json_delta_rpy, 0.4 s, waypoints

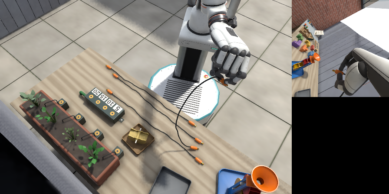R 693 96 488, 65 -4 -76, 61 62 49, 1, tips 25 49 155, 26 78 157, 9 64 89, -14 61 79, -32 60 72. Base. Camera 1199 -40 1086, -53 -13 -83, -26 96 1

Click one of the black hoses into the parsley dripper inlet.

{"arm": {"position": {"x": -32.5, "y": -68.3, "z": -58.8}, "rotation": {"roll": -2.1, "pitch": 0.1, "yaw": 0.1}, "thumb": {"thumb_x": 3.0, "thumb_y": 22.0, "thumb_z": -11.0}, "index": {"index_x": 4.4, "index_y": -21.1, "index_z": -14.0}, "middle": {"middle_x": 0.0, "middle_y": 0.0, "middle_z": -0.6}, "ring": {"ring_x": -0.1, "ring_y": 0.1, "ring_z": 0.2}, "little": {"little_x": 0.7, "little_y": 0.0, "little_z": 0.3}}, "base": {"forward": -0.1, "left": -0.1, "turn_left": 0.0}}
